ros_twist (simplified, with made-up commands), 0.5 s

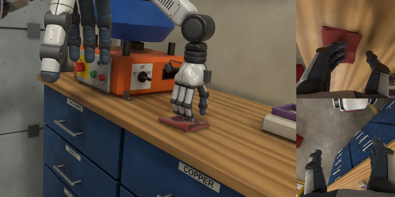R 419 -120 1120, 0 0 -100, 0 100 0, 126, tips 0 -75 145, 23 74 147, 0 74 147, -23 74 147. L 607 327 930, 3 3 -100, 66 75 4, 56, tips 0 65 145, 23 -8 146, 0 -8 147, -23 -8 147. Camera 539 -496 1178, -6 97 -26, 99 9 10

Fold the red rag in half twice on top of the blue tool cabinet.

right_twist: {linear: {x: 0.000, y: 0.000, z: 0.000}, angular: {x: 0.00, y: 0.00, z: 0.00}}
right_gripper: {position: 0.126}
right_thumb: {thumb_x: 0.000, thumb_y: 0.000, thumb_z: 0.000}
right_index: {index_x: 0.000, index_y: 0.000, index_z: 0.000}
right_middle: {middle_x: 0.000, middle_y: 0.000, middle_z: 0.000}
right_ring: {ring_x: 0.000, ring_y: 0.000, ring_z: 0.000}
left_twist: {linear: {x: 0.000, y: -0.032, z: 0.040}, angular: {x: -0.01, y: 0.02, z: 0.00}}
left_gripper: {position: 0.056}
left_thumb: {thumb_x: 0.000, thumb_y: 0.000, thumb_z: 0.000}
left_index: {index_x: 0.000, index_y: 0.000, index_z: 0.000}
left_middle: {middle_x: 0.000, middle_y: 0.000, middle_z: 0.000}
left_ring: {ring_x: 0.000, ring_y: 0.000, ring_z: 0.000}
